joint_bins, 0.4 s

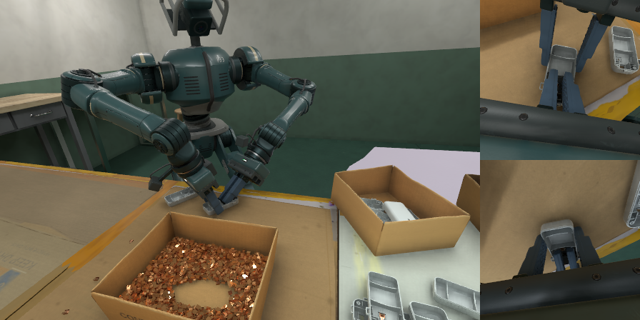R joints 93 34 -111 74 -64 62 112, 552 -159 16, -1 34 -94, -99 -14 -4, 40. L joints 75 13 -94 69 -69 32 -46, 547 -123 20, 15 -78 -61, -99 -14 -6, 9. Torso joints 265. Camera 1033 -291 362, -83 37 -42, 43 90 -7

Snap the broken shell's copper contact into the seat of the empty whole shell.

128 128 128 129 128 128 128 2 127 127 131 125 134 135 128 30 128
